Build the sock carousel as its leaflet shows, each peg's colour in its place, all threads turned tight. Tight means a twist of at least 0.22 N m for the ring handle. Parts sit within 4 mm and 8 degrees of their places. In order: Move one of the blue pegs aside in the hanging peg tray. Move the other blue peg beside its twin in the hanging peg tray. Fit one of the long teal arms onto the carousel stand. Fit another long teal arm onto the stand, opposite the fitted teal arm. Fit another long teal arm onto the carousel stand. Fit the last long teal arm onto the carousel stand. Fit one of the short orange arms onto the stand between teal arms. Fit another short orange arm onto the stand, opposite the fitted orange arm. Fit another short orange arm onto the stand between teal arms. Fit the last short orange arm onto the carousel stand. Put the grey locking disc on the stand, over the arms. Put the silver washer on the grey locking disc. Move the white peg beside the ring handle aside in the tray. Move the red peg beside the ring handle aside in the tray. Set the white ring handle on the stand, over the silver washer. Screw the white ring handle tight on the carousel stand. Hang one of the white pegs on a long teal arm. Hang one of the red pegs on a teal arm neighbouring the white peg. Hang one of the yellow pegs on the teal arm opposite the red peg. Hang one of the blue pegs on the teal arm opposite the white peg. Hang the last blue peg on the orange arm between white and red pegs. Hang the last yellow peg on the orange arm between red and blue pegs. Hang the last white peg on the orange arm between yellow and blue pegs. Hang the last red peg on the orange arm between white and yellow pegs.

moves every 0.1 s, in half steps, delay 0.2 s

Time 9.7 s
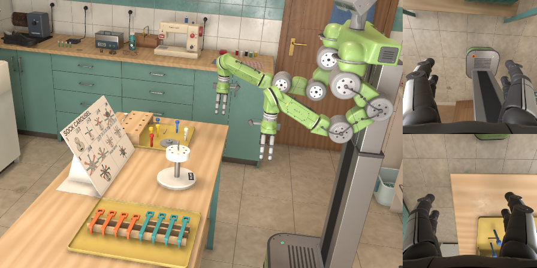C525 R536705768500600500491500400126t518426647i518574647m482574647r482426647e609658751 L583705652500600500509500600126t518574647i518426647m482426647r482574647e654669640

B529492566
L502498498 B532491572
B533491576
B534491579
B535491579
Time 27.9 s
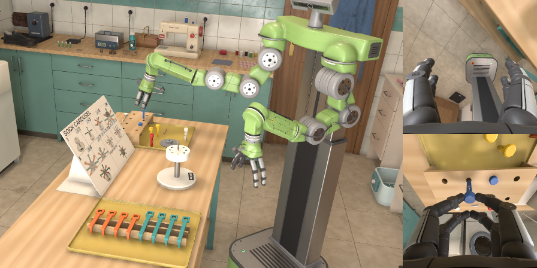C525 R436700747472596502486498401016t518484646i518516646m482505643r482494643e528653734 L559705599500600500448500586126t518574647i518426647m482426647r482574647e624669632

R504522502
R504532500
R504540498
R502544498
R504544500
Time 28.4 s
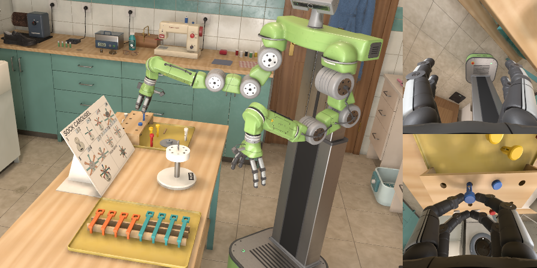C525 R436707748473596502486498401016t518484646i518516646m482505643r482494643e529656735 L559705599500600500448500586126t518574647i518426647m482426647r482574647e624669632

R504532500
R504522500
hold
hold
hold
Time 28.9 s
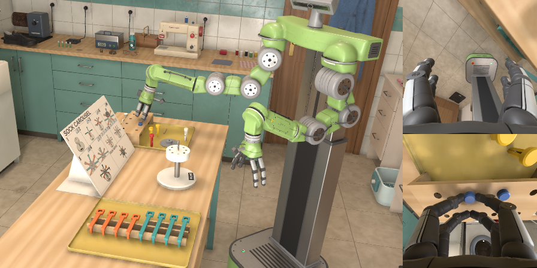C525 R436715748473596502486498401016t518484646i518516646m482505643r482494643e529659734 L559705599500600500448500586126t518574647i518426647m482426647r482574647e624669632

Rt500510497i500486495m500493497r500507497
Rt500503499i500495499m500498499r500502499
Rt500499500i500501500m500501500r500499500
Rm500501500r500499500
Rt500498500i500501500m500502500r500498500
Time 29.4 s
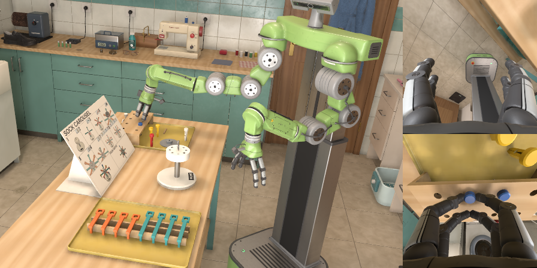C525 R436715748473596502486499401018t518484646i518518646m482506643r482493643e529659734 L559705599500600500448500586126t518574647i518426647m482426647r482574647e624669632

Rt500497500i500502500m500502500r500498500
Rt500493500i500506500m500508501r500492501
Rt500490500i500509500m500514502r500487502
Rt500490501i500510501m500514503r500487503
Rt500492501i500508500m500510502r500491502
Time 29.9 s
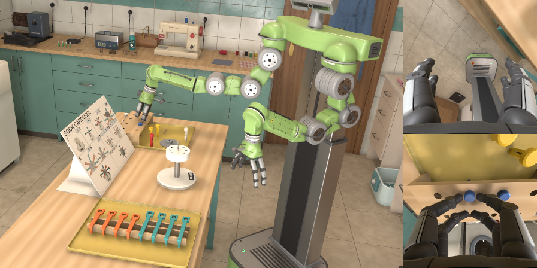C525 R436715748473596502486498401029t518477646i518523646m482514644r482486644e529659734 L559705599500600500448500586126t518574647i518426647m482426647r482574647e624669632

R502494500t500495501m500506501r500495501
R502472500t500498501i500501500m500502501
R502448500t500506499i500490499m500494499r500506499
R502456498t500512497i500482496m500486496r500514496
R504480498t500502500i500500501m500502500r500498501
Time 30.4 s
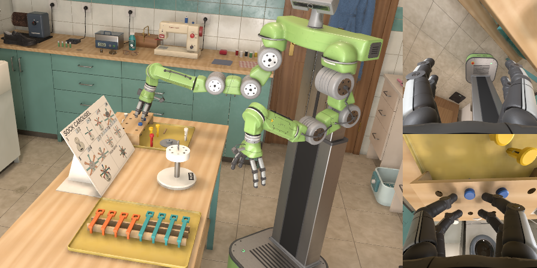C525 R436710748473596502486499401041t518471647i518528646m482523646r482477646e529657735 L559705599500600500448500586126t518574647i518426647m482426647r482574647e624669632

Rt500499501i500503501
hold
R502496500
R502488500 L502490500
R502474500e494500498 L504476500e498478500
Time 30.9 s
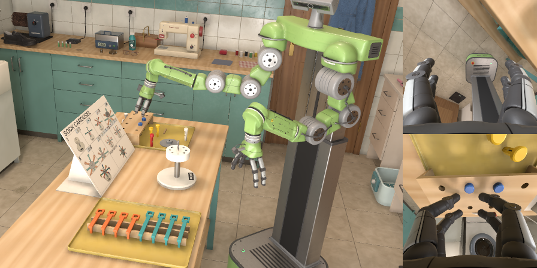C525 R436708748473596502486498401033t518475646i518524646m482524646r482476647e529656735 L559705599500600500448500586126t518574647i518426647m482426647r482574647e624669632

R504478498e496502498 L504478500e498480500
R504488498e498498498 Le498490500
R504494498e498494498 L502496498e498496498
R502494500e498494498 L502494498e498496498
R502494500e498494498 L502494498e498496500
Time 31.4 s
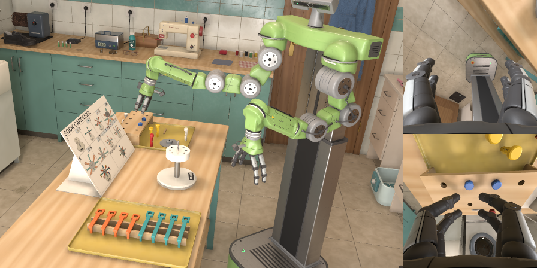C525 R436704748472596502486498401034t518475646i518524646m482524646r482476647e529656735 L559702599500600500448500586126t518574647i518426647m482426647r482574647e624665632

R504492500e498494498 L502494500e498496500
R504492500e498494498 L504494500e498494500
R504492500e498494498 L504494500e498494500
R502492500e498488500 L504494500
R502488498e498490498 L502488500e498492500
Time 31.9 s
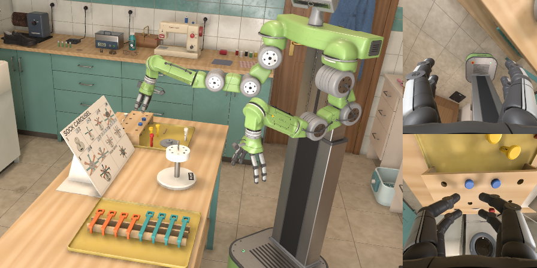C525 R436703748473596502486498401034t518475646i518524646m482524646r482476647e529654735 L559701599500600500448500586126t518574647i518426647m482426647r482574647e624664632

R504488498e498494498 L502488498e498492498
R504490498e498496498 L502492498e498494500
Re498496498 Le498496500
R502494500e498494498 L504496500e498496500
R502494500e498494498 L504494500e498496500
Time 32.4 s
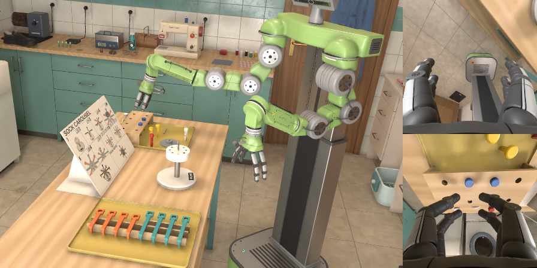C525 R436701748473596502486498401034t518475646i518524646m482524646r482476647e529653735 L559699599500600500448500586126t518574647i518426647m482426647r482574647e624662632

R504490500e498494498 L504492500e498494500
R504492500e498494498 L502494500e498494500
R502490500e498492498 L502494500e498494500
R502492500e498494498 L504494498e498494500
R504492498e498494498 L504492498e498494500
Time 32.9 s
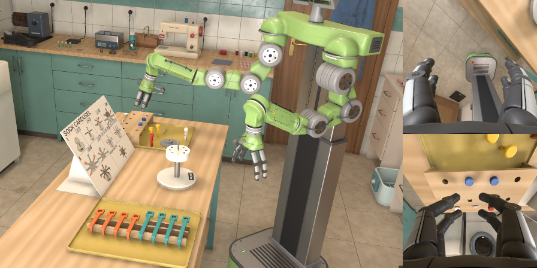C525 R436699748473596502486498401034t518475646i518524646m482524646r482476647e528651735 L559697599500600500448500586126t518574647i518426647m482426647r482574647e624661632

R504492498e498494498 L504492500e498494500
R504490500e498492498 L502492500e498494500
R504490500e498492498 L502494500e498494500
R502492500e498492498 L502494500e498494500
R502492498e498494498 L504492500e498494500
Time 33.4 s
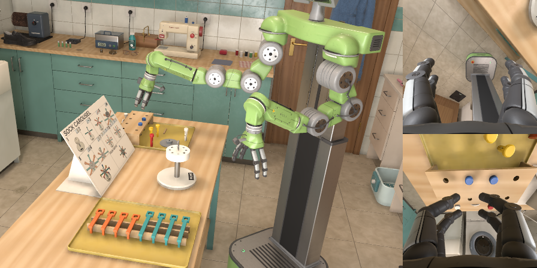C525 R436698748473596502486499401034t518475646i518524646m482524646r482476647e529649735 L559696599500600500448500586126t518574647i518426647m482426647r482574647e624659632

R504490498e498494498 L504492498e498494500
R504490500e498494498 L504492498e498494500
Re498488500
R502488500e498490498 L502490500e498492500
Re498488500 L502492500
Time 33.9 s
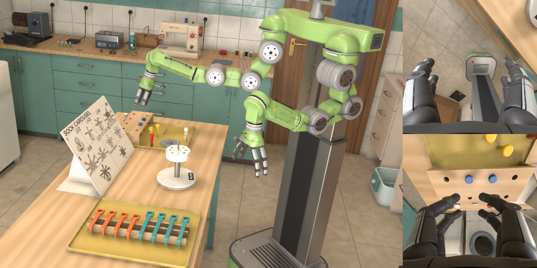C525 R436696748473596502486498401034t518475646i518524646m482524646r482476647e529648735 L559694599500600500448500586126t518574647i518426647m482426647r482574647e624657632

R504490498e498492498 L504492500e498492500
R504490498e498494498 L504492500e498492500
R504490500e498496498 L504492500e498494500
R502492500e498494498 L502492498e498494498
R502492500e498494498 L502492498e498494498
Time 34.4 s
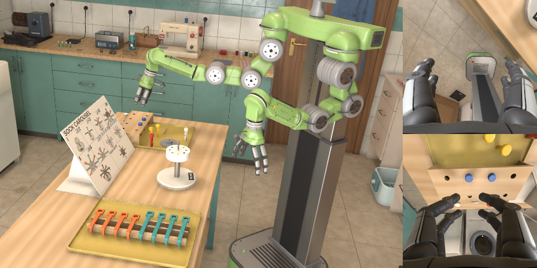C525 R436694748473596502486498401034t518475646i518524646m482524646r482476647e529646735 L559692599500600500448500586126t518574647i518426647m482426647r482574647e624655632

Re498494498 Le498496500
R504494498 L504496500
hold
hold
hold
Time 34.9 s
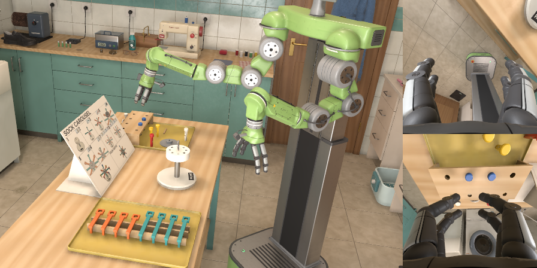C525 R436693748473596502486498401034t518475646i518524646m482524646r482476647e529645735 L559691599500600500448500586126t518574647i518426647m482426647r482574647e624654632

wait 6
Re498498498 Le498500500
hold
hold
hold
B500501499
B502507493
B506516483
B510526472
B514535462
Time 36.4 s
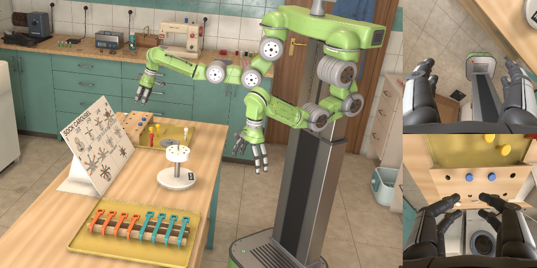C525 R437693749473596502485498401034t518475646i518524646m482525646r482476647e530645734 L558690599500600500449501586126t518574647i518426647m482426647r482574647e623654629

B517543453
B520550445
B523555439
B525559435
B526563431
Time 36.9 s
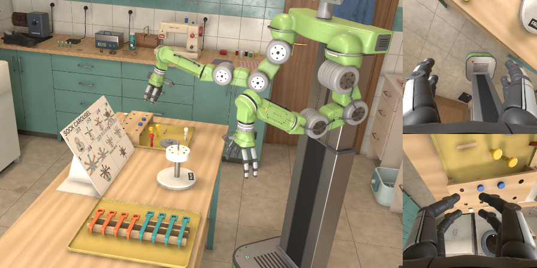C525 R452693756473596507469499405034t518475646i518524646m482525646r482476647e542645726 L547691588500600500464500593126t518574647i518426647m482426647r482574647e615654607

B527564429
B528564429
B527563430
B526561432
B524557437
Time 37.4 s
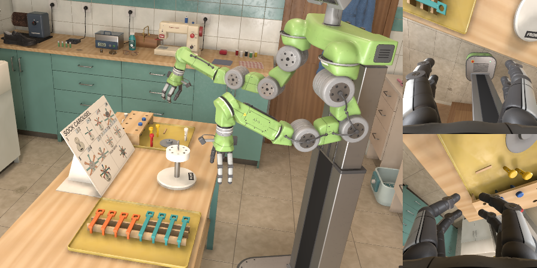C525 R476693764476596514446498416034t518475646i518524646m482525646r482476647e556645712 L526691577500600500489500599126t518574647i518426647m482426647r482574647e596654578

B521552443
B518545450
B515538458
B511529468
B507520478
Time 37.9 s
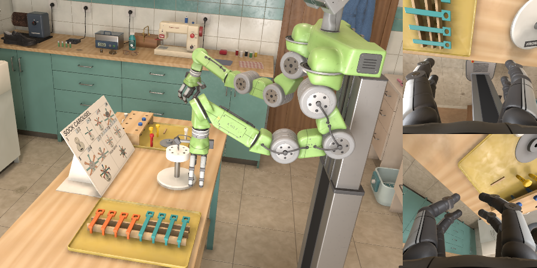C525 R498693765479596519429499429034t518475646i518524646m482525646r482476647e564645698 L506691572500600500510500599126t518574647i518426647m482426647r482574647e577654559

B504510489
hold
hold
hold
hold
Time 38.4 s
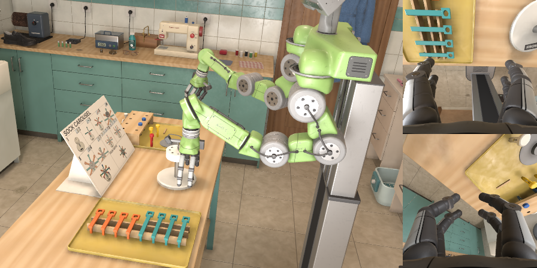C525 R503693765481596520426499433034t518475646i518524646m482525646r482476647e566645696 L501691572500600500516500599126t518574647i518426647m482426647r482574647e573654556

hold
hold
hold
hold
hold
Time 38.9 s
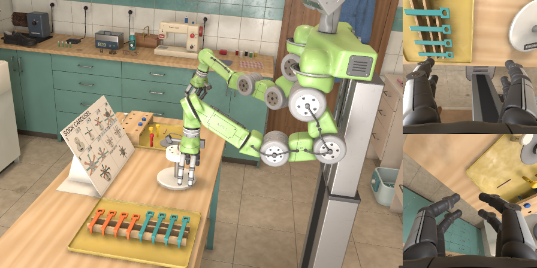C525 R503693765481596520426499433034t518475646i518524646m482525646r482476647e566645696 L501691572500600500516500599126t518574647i518426647m482426647r482574647e572654556

L496504492500512500500t500497500i500504500m500504500r500496500
L486512484500526500500t500491500i500509500m500509500r500491500
L472524470500544500500t500488500i500512500m500512500r500488500
L462534460500560500500t500490500i500511500m500511500r500489500e470526494
L458538452502572500500t500492500i500511500m500511500r500489500
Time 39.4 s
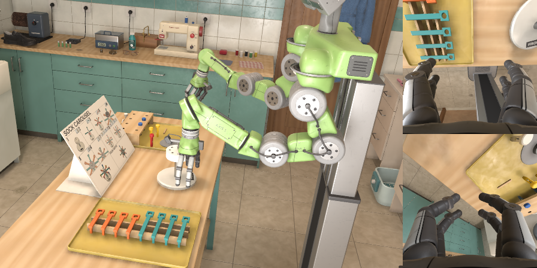C525 R503693766480596519426498433034t518475646i518524646m482525646r482476647e566645696 L499692570500600500528500596119t518568647i518433647m482433647r482567647e569657556

L458540448502576502500t500494500i500511500m500511500r500489500e472516490
R502496498e498494500 L458538446500576502500t500495500i500511500m500511500r500489500e470512488
L460540442500578502500t500494500i500511500m500511500r500489500
L462542440500578502500t500493500i500511500m500511500r500489500
L462540438500578504500t500492500i500511500m500511500r500489500
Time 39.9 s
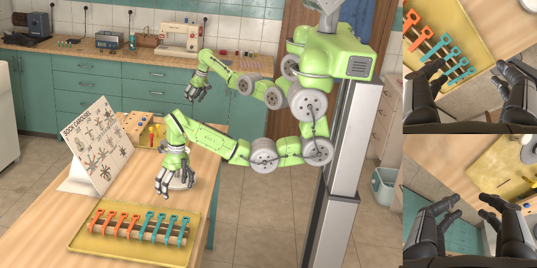C525 R503693765481596520426498433034t518475646i518524646m482525646r482476647e566645695 L488703558501600500581499558090t518556647i518450647m482450647r482550647e560662553

L466540438500574502500t500492500i500512500m500512500r500488500
L470536440500568502500t500491500i500512500m500512500r500488500
L478526454500552502500t500491500i500512500m500512500r500488500
L488516470498536502500t500491500i500512500m500512500r500488500
L496508484498518502500t500488500i500512500m500512500r500488500
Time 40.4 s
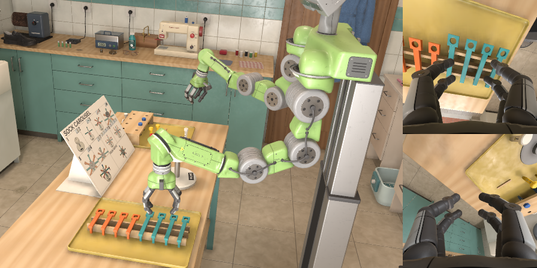C525 R503693765481596520426498433034t518475646i518524646m482525646r482476647e566644696 L478714542501600501600499496061t518543647i518466647m482466647r482534647e552669548

Lt500488500i500506500m500506500r500494500
L502498498500500502500t500487500i500505500m500505500r500495500
Lt500494499i500502499m500502499r500498499
Lt500492497i500516495m500516495r500484495
Lt500482493i500529487m500529487r500471487
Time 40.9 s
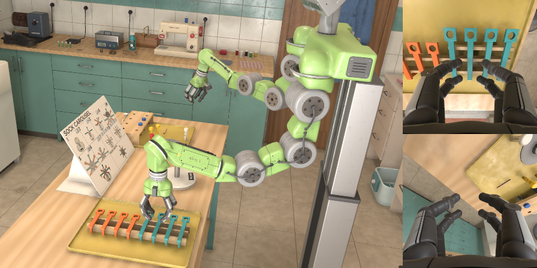C525 R503693765480596520426498433034t518475646i518524646m482525646r482476647e566644696 L477715540500600500599500484031t518525647i518479647m482479647r482521647e552670548

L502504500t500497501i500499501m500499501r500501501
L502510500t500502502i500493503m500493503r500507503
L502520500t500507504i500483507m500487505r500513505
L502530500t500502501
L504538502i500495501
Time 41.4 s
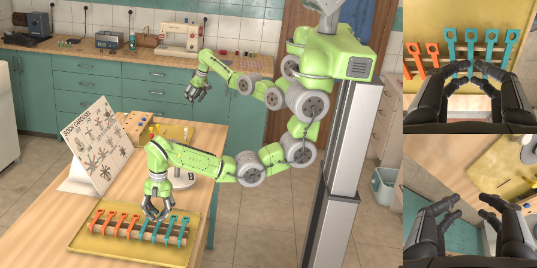C525 R503693765481596520426498433034t518475646i518524646m482525646r482476647e566644696 L477717540500600500599500484016t518519646i518487645m482486645r482514645e552671548

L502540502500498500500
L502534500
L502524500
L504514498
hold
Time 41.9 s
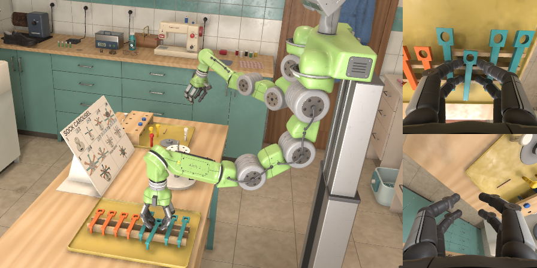C525 R503693765481596520426498433034t518475646i518524646m482525646r482476647e566644696 L477726540501600500599499485024t518520647i518480647m482481647r482519647e553674548

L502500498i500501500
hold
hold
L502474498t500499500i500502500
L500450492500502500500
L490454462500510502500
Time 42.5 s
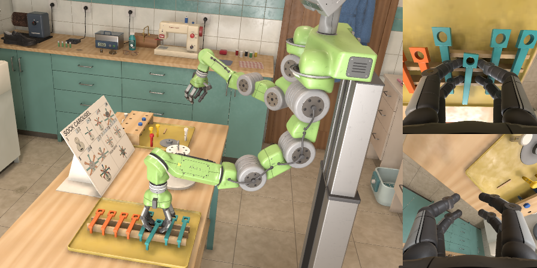C525 R503693765481596520426498433034t518475646i518524646m482525646r482476647e566644696 L477727540501600500599499485025t518520647i518479647m482481647r482519647e553673548

L482474436500518500500
L486488446500514500500i500502499
Lt500498500
hold
L502498500500500500500
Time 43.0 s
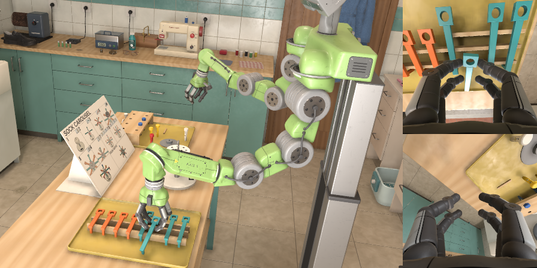C525 R503693765481596520426498433034t518475646i518524646m482525646r482476647e566644696 L474719531500600500597500476024t518520647i518480647m482481647r482519647e549670544

Li500502499
Lt500498499
hold
L502500498i500503500
L518500508500498500500
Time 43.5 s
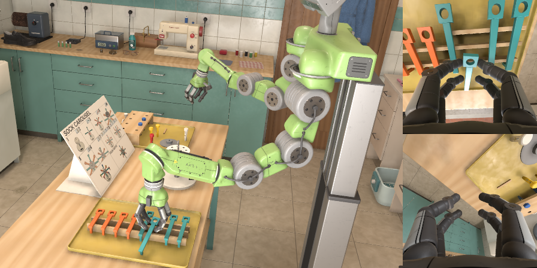C525 R503693765480596520426498433034t518475646i518524646m482525646r482476647e566644696 L474719531500600500597500476024t518519647i518480646m482481647r482519647e549670544

L544502526500492500500
L564502536500488500500t500499499
L570502538500488500500
L554500526500490500500
L526500512i500503499
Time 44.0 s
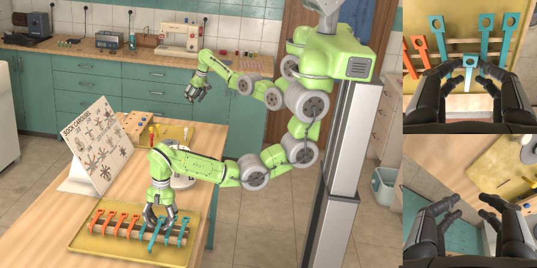C525 R503693765481596520426499433034t518475646i518524646m482525646r482476647e566644696 L483719536500600500598500481024t518520647i518480647m482481647r482519647e560673548

hold
L498502498
Li500503499
Lt500498500
hold
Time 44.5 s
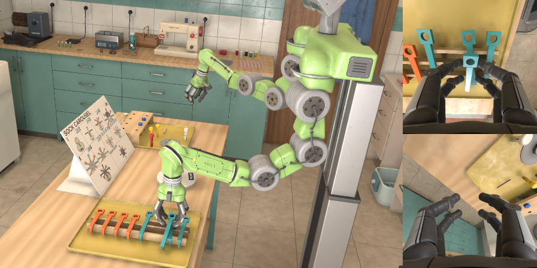C525 R503693765481596520426499433034t518475646i518524646m482525646r482476647e566644696 L488720539500600500599500485024t518520646i518480647m482481647r482519647e563673548

hold
hold
L502502498500498500500t500497499
L504514500502484500500
L508528500502472500500i500503498
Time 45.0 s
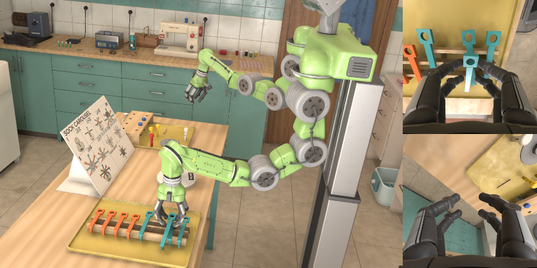C525 R503693765480596520426498433034t518475646i518524646m482525646r482476647e566644696 L488719539500600500599500485024t518520647i518481647m482481647r482519647e563673548

L510534500500478500500
L506532498
L504522498i500503499
hold
L500518498r500503503
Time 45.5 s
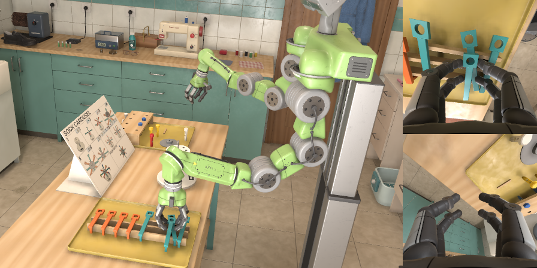C525 R504693765480596519426498433034t518475646i518524646m482525646r482476647e566644696 L489724539500600499600500499023t518520647i518480646m482481647r482518645e564675549

Li500503500r500504504
Lr500504504
L502514500r500504505
L504506500502500500500r500504505
L506502500r500505505
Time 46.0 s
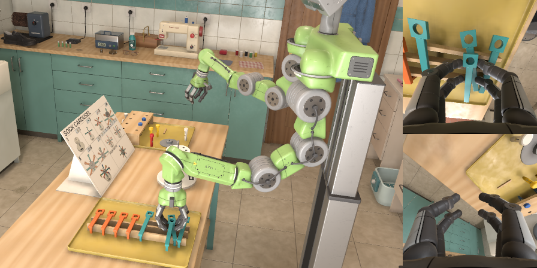C525 R503693765480596519426498433034t518475646i518524646m482525646r482476647e565644696 L489724539500600499600500499024t518519646i518480647m482481647r482518644e564675549

hold
L504504500r500507503
Li500504500
Li500504499r500507502
Lr500507502
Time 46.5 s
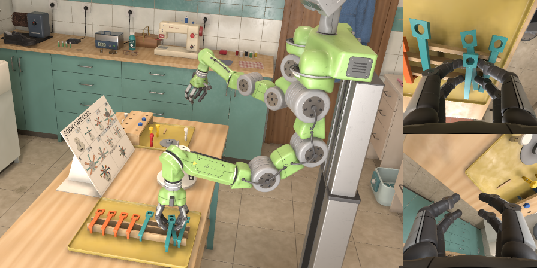C525 R503693765481596520426498433034t518475646i518524646m482525646r482476647e566644696 L489724539500600499600500499024t518519646i518480647m482481647r482518647e564675549

Lr500507502
Li500504499
Lr500507501
hold
hold
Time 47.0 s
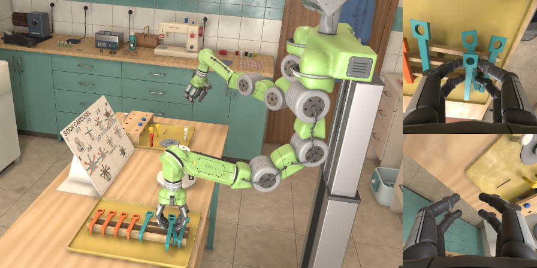C525 R503693765480596520426498433034t518475646i518524646m482525646r482476647e566644696 L489724539500600499600500499023t518519647i518481647m482481647r482519647e564675549

Lr500501500
L502500498500500502500r500496499
L502496498
L502480500r500496499
L502466498500502500500
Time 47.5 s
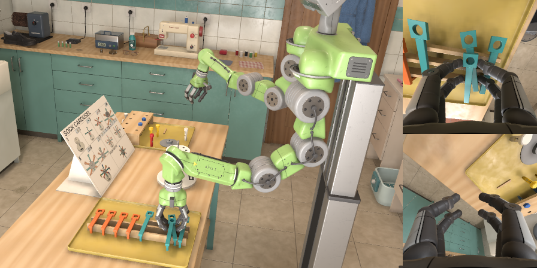C525 R503693765481596520426499433034t518475646i518524646m482525646r482476647e566644696 L489725540500600499600500499023t518519647i518480647m482481647r482523648e565675549

L504472490502510500500
L504486482502516500500
L504494484502512498500t500498500
hold
L502500498500502500500
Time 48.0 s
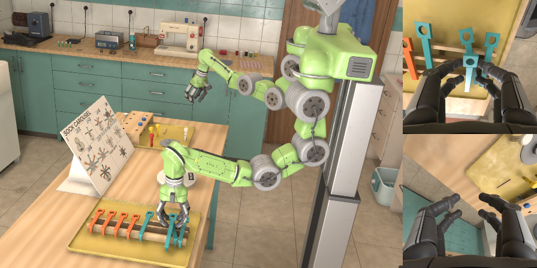C525 R503693765481596519426498433034t518475646i518524646m482525646r482476647e566644696 L490719538500600500600500492023t518519647i518480647m482481647r482520647e564673548

L502500498i500504499
Lt500497499i500504498
hold
hold
hold
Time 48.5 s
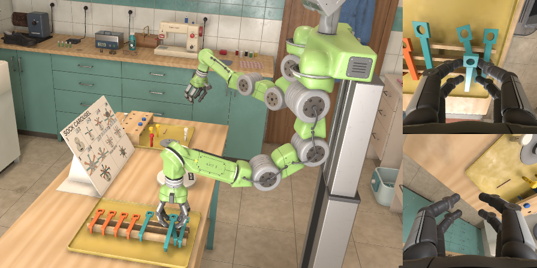C525 R503693765481596520426498433034t518475646i518524646m482525646r482476647e566644696 L490719537500600500600500490023t518520647i518481646m482481647r482520647e564673548

hold
L502502498510500500500
L500502496520502498500
L500504494528506496500i500503499
L500504492532506496500
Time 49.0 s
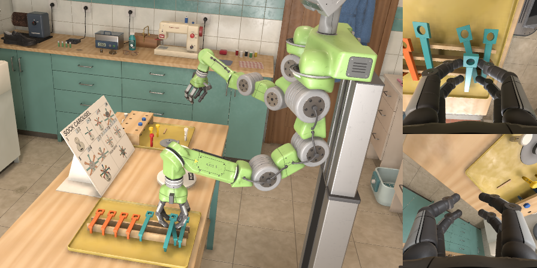C525 R503693765481596520426498433034t518475646i518524646m482525646r482476647e566644696 L490720537501600505600500490023t518520647i518481646m482481647r482520647e564672547

L502506494532506496500
L500504494528504498500t500497499
L502502496520504498500i500504500
L502502498514502498500
hold
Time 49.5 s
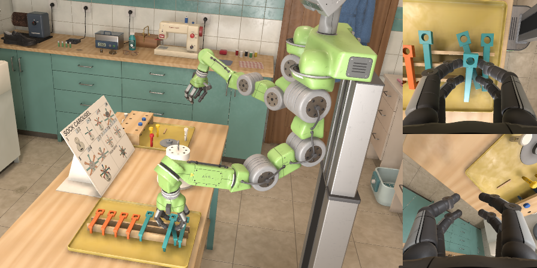C525 R503693765481596520426498433034t518475646i518524646m482525646r482476647e566644696 L489721537505595530599500485023t518519647i518480646m482481647r482520647e559669541

Lt500497499
hold
hold
Lt500499500i500502500m500505500r500494500
hold
Lm500506500r500494500
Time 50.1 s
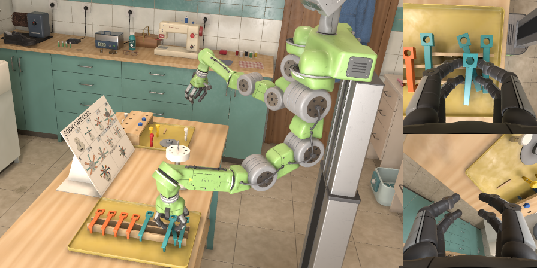C525 R503693765481596520426498433034t518475646i518524646m482525646r482476647e566644696 L490721537506594534599500484023t518519647i518480647m482481647r482520647e559669541

Li500503499m500501499r500498499
Lt500486494i500521491m500517492r500482491
Lt500474487i500537480m500532481r500467480
Lt500466481i500545470m500541472r500459471
Lr500461473
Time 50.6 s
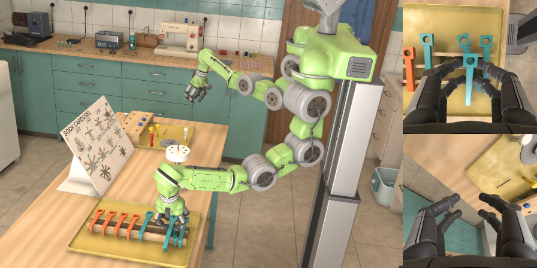C525 R503693765481596520426499433034t518475646i518524646m482525646r482476647e566644696 L490721537506594534599500484021t518519646i518482647m482487646r482512645e559669541

L502484498
L502460498r500462474
L502440498
L502434500
L502448500
